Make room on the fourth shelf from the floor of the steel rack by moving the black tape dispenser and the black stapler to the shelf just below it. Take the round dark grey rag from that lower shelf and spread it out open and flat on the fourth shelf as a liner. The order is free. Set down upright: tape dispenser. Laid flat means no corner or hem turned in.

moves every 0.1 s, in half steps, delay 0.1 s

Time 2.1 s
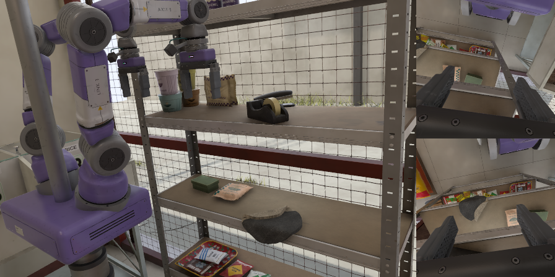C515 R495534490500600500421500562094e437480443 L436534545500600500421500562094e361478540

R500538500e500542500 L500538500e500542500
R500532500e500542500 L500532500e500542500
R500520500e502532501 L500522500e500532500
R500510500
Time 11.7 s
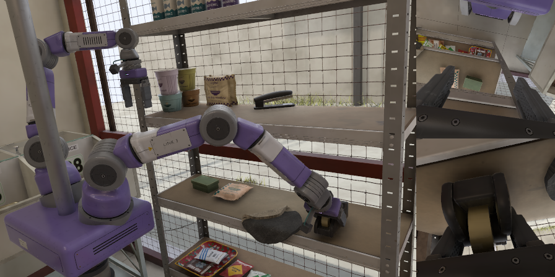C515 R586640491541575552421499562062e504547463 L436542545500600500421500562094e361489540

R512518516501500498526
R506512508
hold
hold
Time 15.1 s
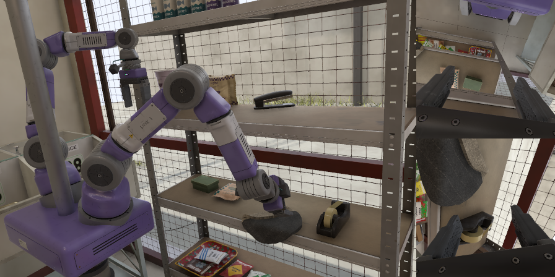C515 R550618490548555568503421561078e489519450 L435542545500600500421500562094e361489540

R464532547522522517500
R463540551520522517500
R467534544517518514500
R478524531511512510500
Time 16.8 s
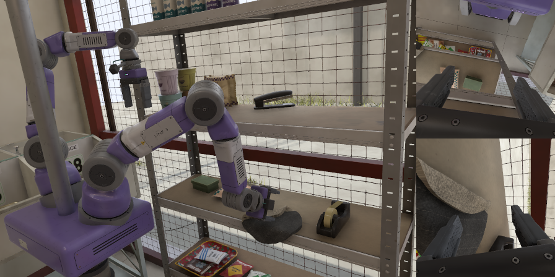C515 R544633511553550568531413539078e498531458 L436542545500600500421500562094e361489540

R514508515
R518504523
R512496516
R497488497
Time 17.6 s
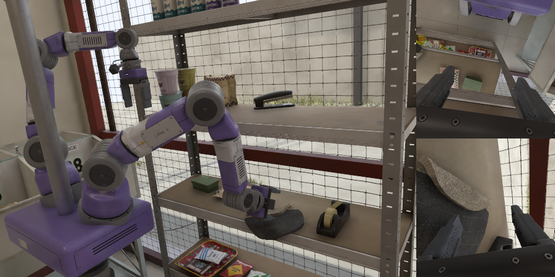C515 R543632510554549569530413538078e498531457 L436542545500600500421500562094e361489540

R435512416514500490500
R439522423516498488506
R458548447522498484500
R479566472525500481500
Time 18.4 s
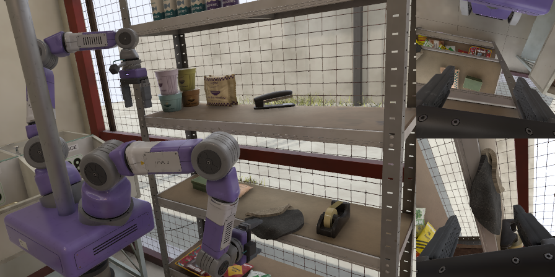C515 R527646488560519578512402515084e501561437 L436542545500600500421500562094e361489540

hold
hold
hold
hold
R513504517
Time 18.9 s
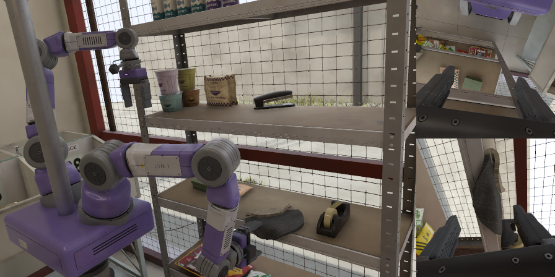C515 R527647488560517578510402514084e501563437 L436542545500600500421500562094e361489540

R525508533
R528506538
R526502536
R521494528
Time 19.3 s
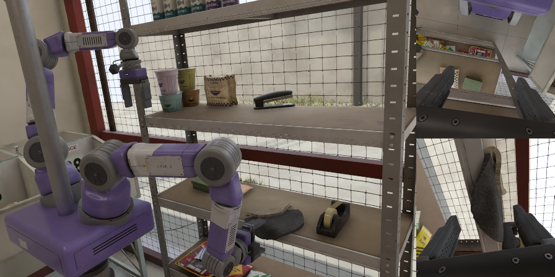C515 R531648494560517578510402514084e502564440 L436542545500600500421500562094e361489540

R513488517
R506490508
hold
hold
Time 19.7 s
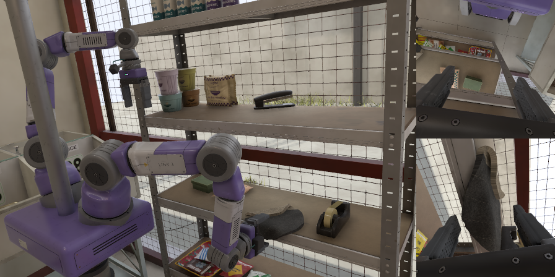C515 R534646498560517578510402514084e503562443 L436542545500600500421500562094e361489540

R501500498502500501460
R500500500502500501460
R500500500500500500460
hold
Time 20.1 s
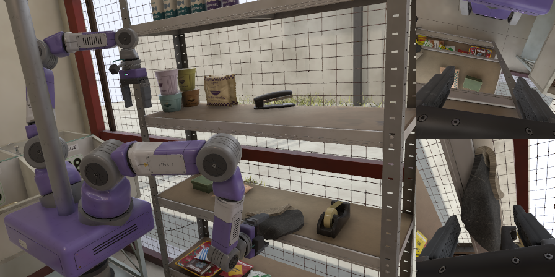C515 R534646498560517578511401513083e503562443 L436542545500600500421500562094e361489540

R500500500500500500460
R500500500500500500460
R500500500500500500460
R500500500500500500460
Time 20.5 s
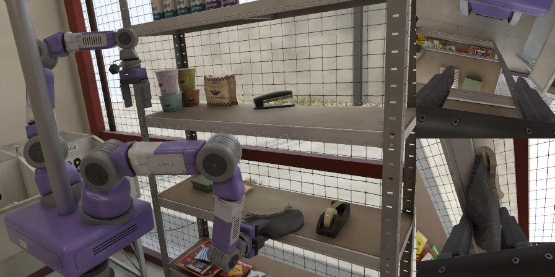C515 R534646498560517578511401514039e503562443 L436542545500600500421500562094e361489540

R500500500500500500468
hold
hold
hold
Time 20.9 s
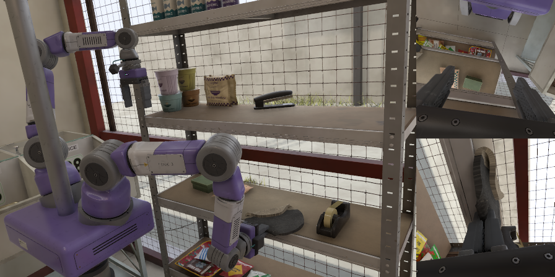C515 R534646498560517578510401513007e503562443 L436542545500600500421500562094e361489540

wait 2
R500498500497500501500
R499480497494500504500
R496456492489500509500
R493432489481498515500
R491414482476496517500
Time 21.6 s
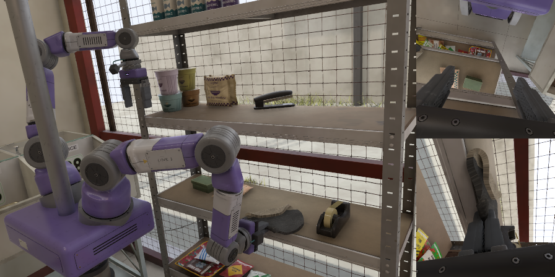C515 R534642497560522577514403518007e502554443 L436542545500600500421500562094e361489540

R492406474476492517500
R492406466479488514500
R492406460481486513500
R493406456482484511500
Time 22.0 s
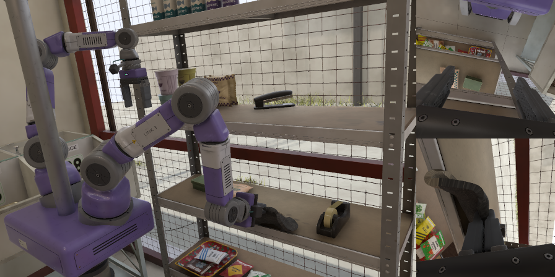C515 R532622492552542575523409535007e491524446 L436542545500600500421500562094e361489540

R500408454484484512500
R510408455484486512500
R519410454482488509500
R527412454482492509500
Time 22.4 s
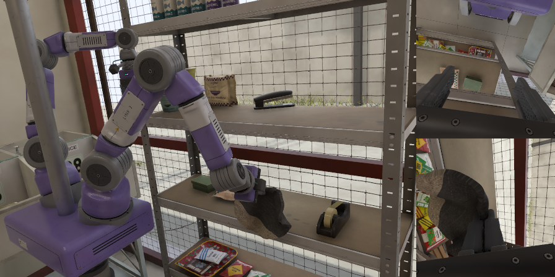C515 R532602482540555574526416548007e473504446 L435542545500600500421500562094e361489540

R535414457484496510500
R541414458484498510500
R540410469484502510500
R530406480482506509500
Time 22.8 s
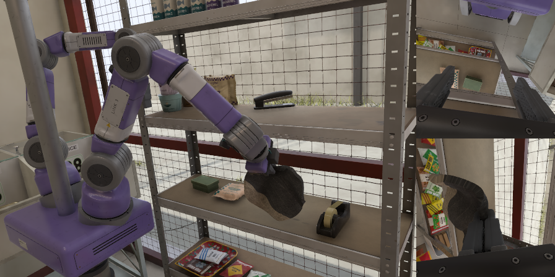C515 R539583473533566568529424559007e463498448 L436542545500600500421500562094e361489540

R513402498482512511500
R498402512482518511500
R484408524484520512500
R476418530486520510500
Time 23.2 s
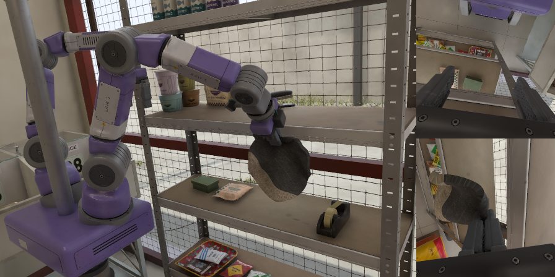C515 R542562471533576556539435565007e453493449 L436542545500600500421500562094e361489540

R479436527489516509500
R486456518491512508500
R493478508
R497494503
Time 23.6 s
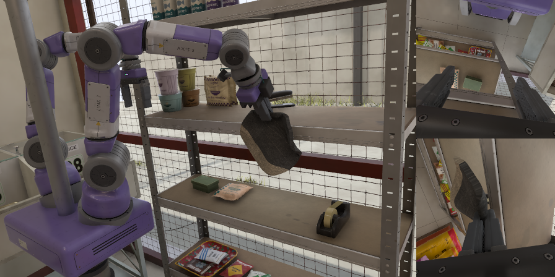C515 R538547477535582545550443565007e443490449 L435542545500600500421500562094e361489540

hold
hold
R500502500497502501500
hold
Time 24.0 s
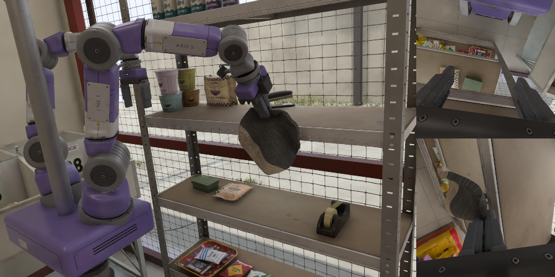C515 R538546477535582545550443565007e443490449 L436542545500600500421500562094e361489540

hold
R501500498499500502500
hold
hold
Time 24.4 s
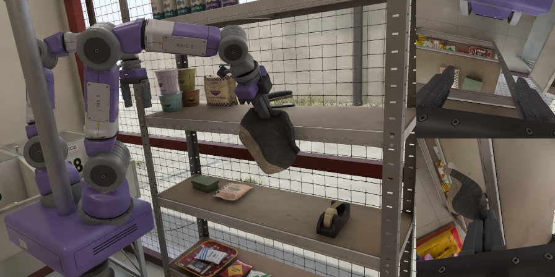C515 R538547477535583544551444566007e443490449 L436542545500600500421500562094e361489540

hold
hold
hold
R512502516
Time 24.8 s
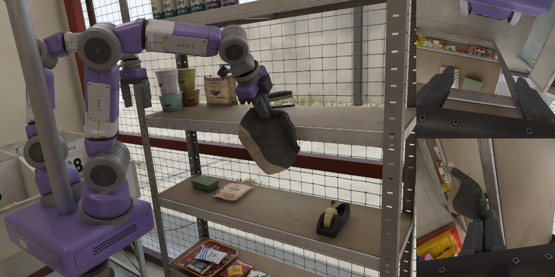C515 R538547477534583544551444566007e443490449 L436542545500600500421500562094e361489540

R526504536
R540506553
R547506562
R551506565
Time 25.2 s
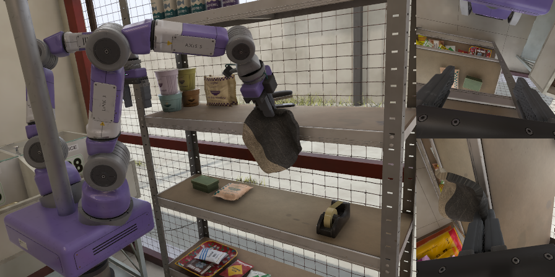C515 R543547484534583544551444566007e449492450 L436542545500600500421500562094e361489540

R549506564
R549504564
R551504565
R551504565
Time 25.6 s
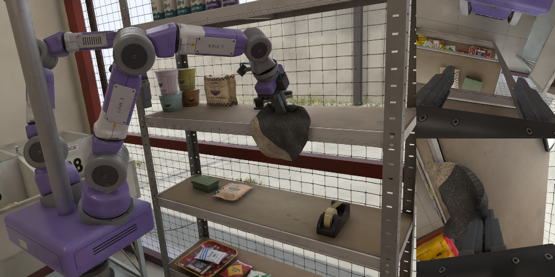C515 R554548498534583544551444566007e461496454 L436542545500600500421500562094e361489540

R550504567
R550504567e560536530
R551504565
R550504560
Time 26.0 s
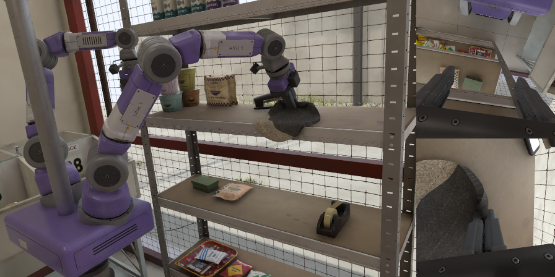C515 R565549512534583544551445566007e475503460 L436542545500600500421500562094e361489540

R545504561
R538504550
R528504536500500500540
R515502519500500500540
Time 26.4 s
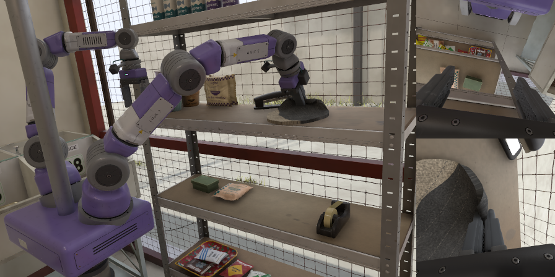C515 R575550525534583544551444566007e486513471 L436542545500600500421500562094e361489540

R504500506500500500540
R500498500500500500532
hold
hold
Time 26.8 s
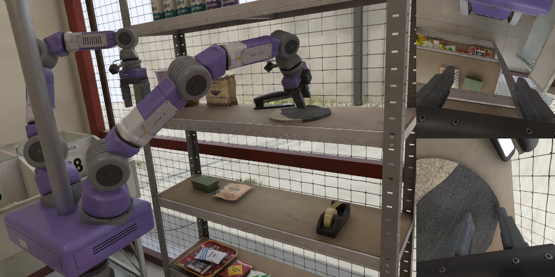C515 R577550527534583544551444566046e489516474 L435542545500600500421500562094e361489540

hold
hold
R510494509506500496500
R522488522511500491500
R531482533517500487500
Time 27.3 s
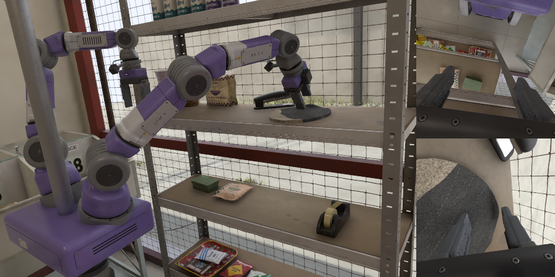C515 R577550528535582545550443565050e489516474 L436542545500600500421500562094e361489540

R536482539519500485500
R531492535517500487500
R525506527511500491500
R517518518506500496500
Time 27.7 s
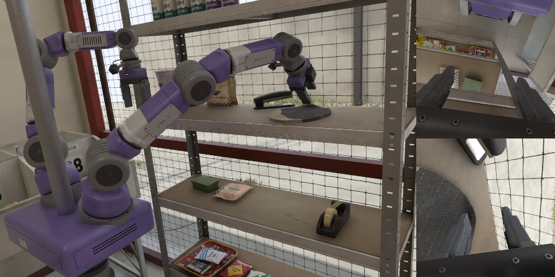C515 R584547535542572555544431557050e491520475 L436542545500600500421500562094e361489540

R509522511
R503516505
R501506503
hold
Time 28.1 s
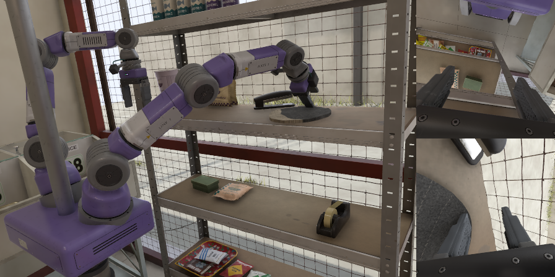C515 R587550538544570557543428555050e493522476 L436542545500600500421500562094e361489540

hold
R495478496
R487458496498500499524
R470456507491496495500
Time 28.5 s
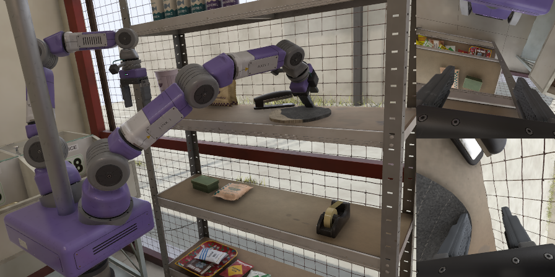C515 R586549538544570557543428555050e492522476 L436542545500600500421500562094e361489540

R455472521482490490500
R445486533475486486500
R441498540471486484500
R442504542469486484500
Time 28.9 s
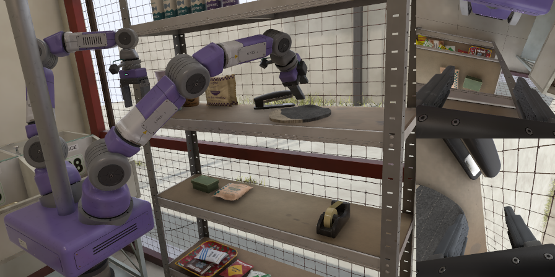C515 R578542542545573551534433566065e486514477 L436542545500600500421500562094e361489540

R442506542469484484500
R441506540469484484500
R442504538471484484500
R442502536471484484500
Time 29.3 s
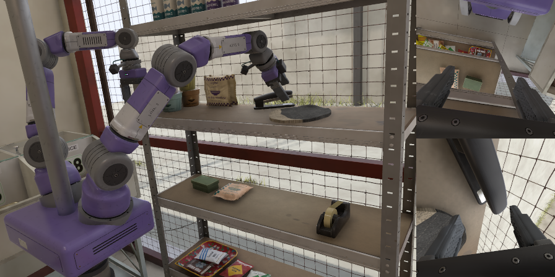C515 R565544551549577539518447583074e478506481 L436542545500600500421500562094e361489540

R443504534469486484500
R441504532469486484500
R440504529469484484500
R442502523471484484500
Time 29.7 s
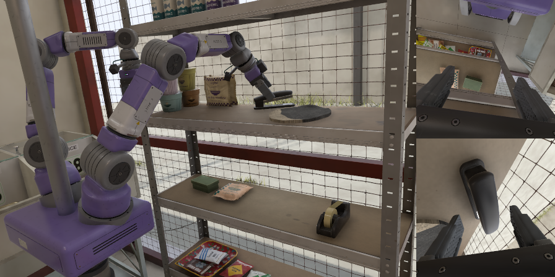C515 R552544558555578528502465594074e471502485 L436542545500600500421500562094e361489540

R441502521471486484500
R444502518471486486500
R446502516473486487500
R458502512478488489500
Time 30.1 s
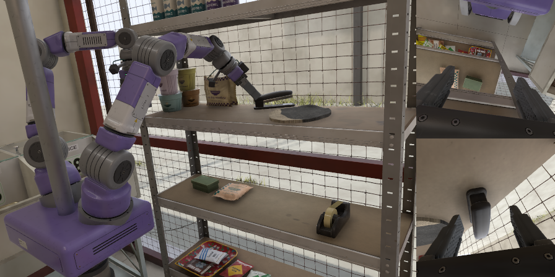C515 R540545563562577518488487598074e465499488 L436542545500600500421500562094e361489540

R470500507484492491500
R484500503e499502502
hold
hold
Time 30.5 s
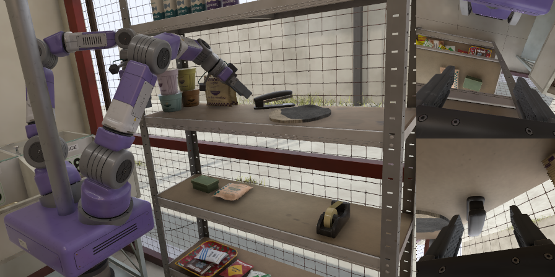C515 R533545565566574513481500598074e463498489 L435542545500600500421500562094e361489540

hold
R507502498500508500500
R514504496500516500500
R521506492500524500500
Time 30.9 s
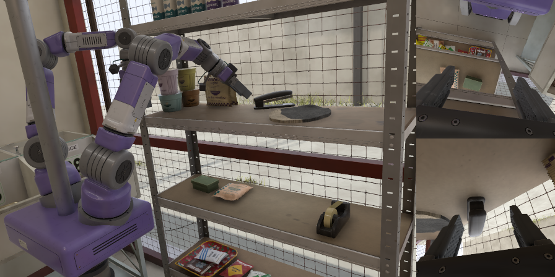C515 R533545564566574511484500599074e463499490 L435542545500600500421500562094e361489540

R529506488500530500500
R542508488500530500500
R552510489500524500500
R560514490500514500500
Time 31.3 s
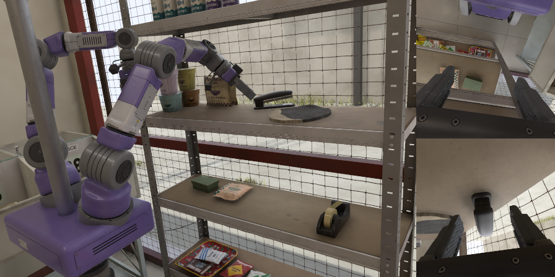C515 R540546562567574498504500600074e465503498 L435542545500600500421500562094e361489540

R561514492
R555514493
R548514494
R541514496
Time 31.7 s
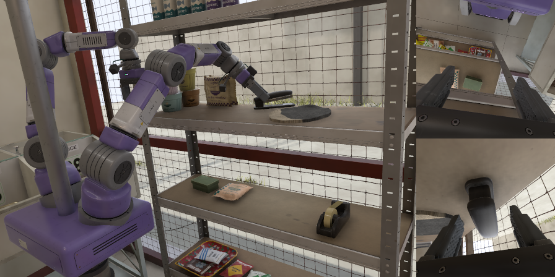C515 R552549560566574493510500600074e471510503 L436542545500600500421500562094e361489540

R534514498
R519508500
R506502500
hold
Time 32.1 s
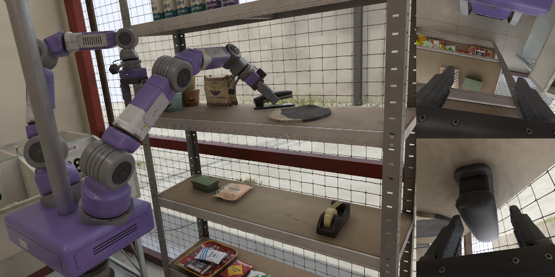C515 R559552560566574494510500600074e474514505 L436542545500600500421500562094e361489540

R500500500500500500460
R500500500500500500460
R500500500500500500460
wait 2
R500500500500500500460
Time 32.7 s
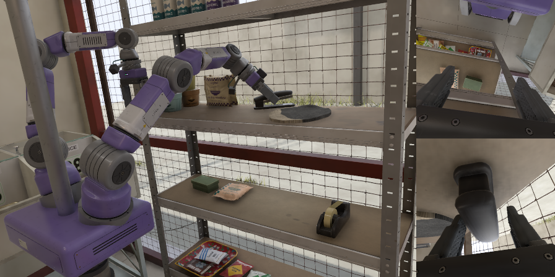C515 R559552560567574494510500600058e474514505 L436542545500600500421500562094e361489540

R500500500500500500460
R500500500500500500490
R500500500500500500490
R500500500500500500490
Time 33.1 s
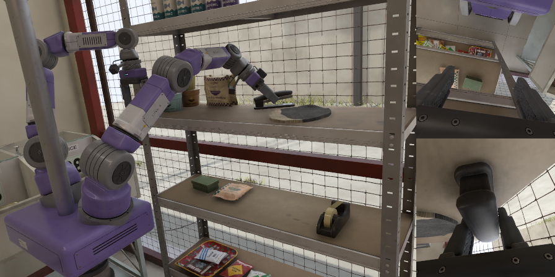C515 R559552560567574494510500600039e474514505 L436542545500600500421500562094e361489540

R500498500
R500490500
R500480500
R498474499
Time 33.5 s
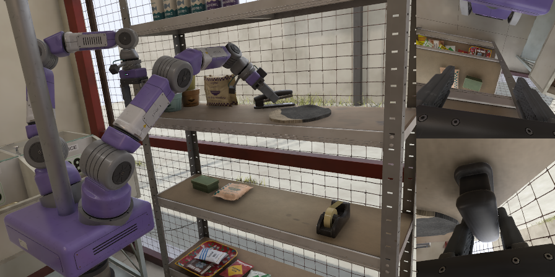C515 R560551560566574494510500600039e474514505 L436542545500600500421500562094e361489540

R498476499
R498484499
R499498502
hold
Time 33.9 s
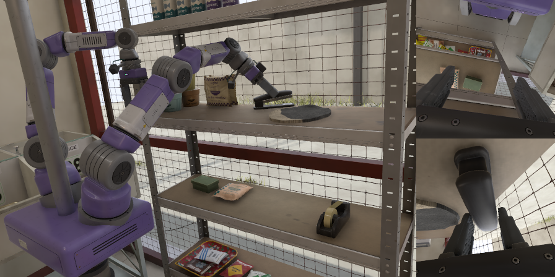C515 R559547560567574494510500600040e474514506 L436542545500600500421500562094e361489540

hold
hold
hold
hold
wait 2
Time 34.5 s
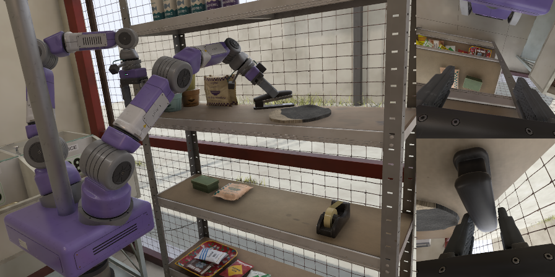C515 R559547560567574494510500600039e474515506 L436542545500600500421500562094e361489540

hold
R500500500500500500531
hold
hold
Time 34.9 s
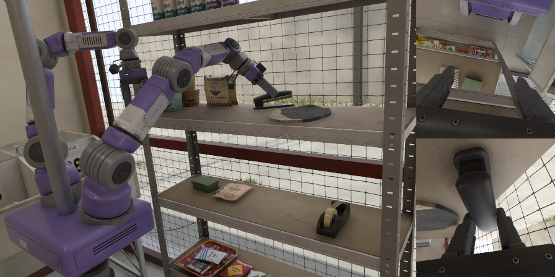C515 R559547560567574494510500600035e474515506 L436542545500600500421500562094e361489540

hold
hold
hold
R500504500
R500516500
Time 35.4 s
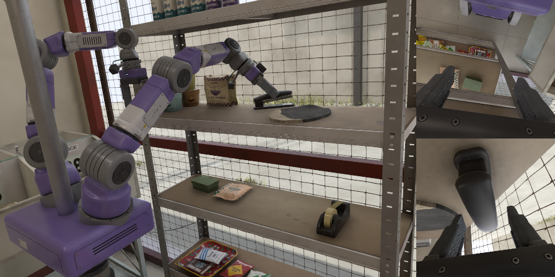C515 R559547560567574494510500600066e474514506 L436542545500600500421500562094e361489540

R500524500
R502524501
R502518501
R500510500
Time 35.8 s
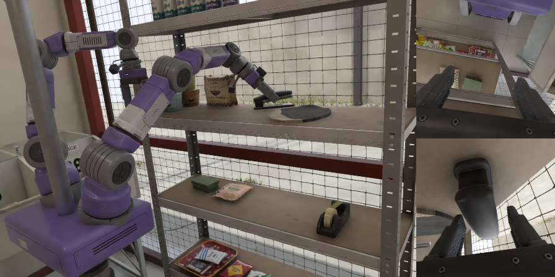C515 R559551560567574494510500600066e474514505 L436542545500600500421500562094e361489540

hold
hold
R500500500500500500460
R500500500500500500460
R500500500500500500460
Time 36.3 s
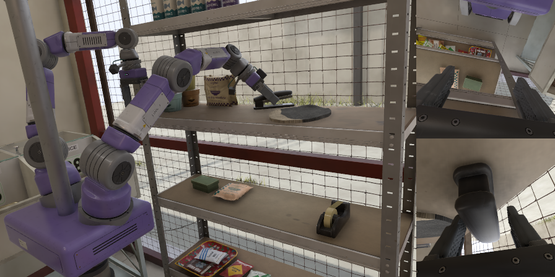C515 R559552560567574494510500600066e474514505 L436542545500600500421500562094e361489540

hold
R500500500500500500460
R500502500500500500460
R500502500500500500490
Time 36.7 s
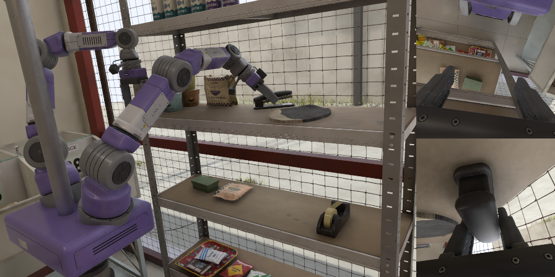C515 R559552560567574494510500600039e474514505 L436542545500600500421500562094e361489540

R500502500498500499490
R500496500498500499490
R500486500
R500476500500500500500
R500474500
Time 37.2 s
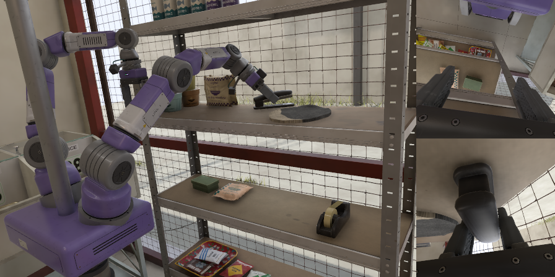C515 R560551560567574493510501600039e474514505 L436542545500600500421500562094e361489540

R498480499
R500488500
R500494500
hold
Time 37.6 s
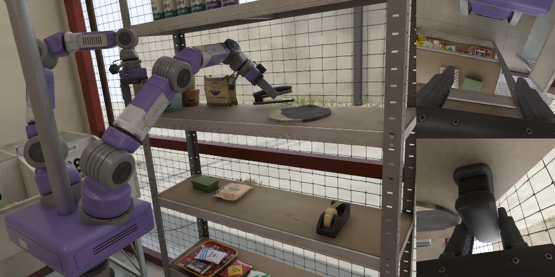C515 R559547560567574493510500600039e474515506 L436542545500600500421500562094e361489540

hold
hold
hold
R495498475
R491498449
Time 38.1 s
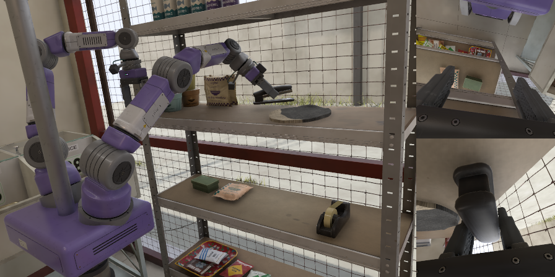C515 R559548560567574493510500600039e474515506 L436542545500600500421500562094e361489540

R487496418
R484496400
R481496391
R481498391
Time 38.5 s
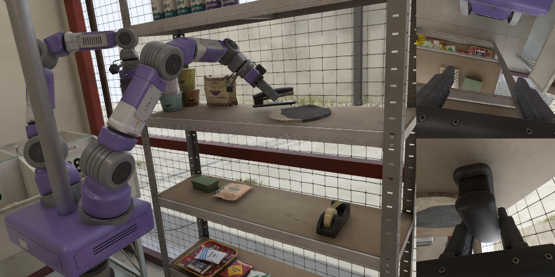C515 R557547541567574494510500600039e470503490 L436542545500600500421500562094e361489540

R481498389
R481498389
R481498389
R481498391
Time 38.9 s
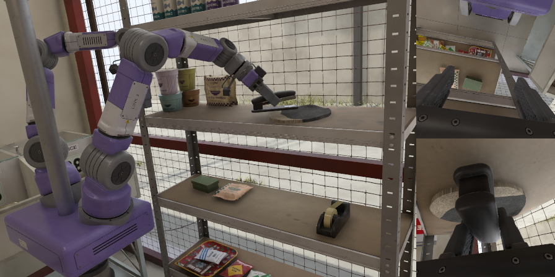C515 R553547517567574494510500600039e462495470 L436542545500600500421500562094e361489540

R481496391
R481496391
R481498389
R481498389
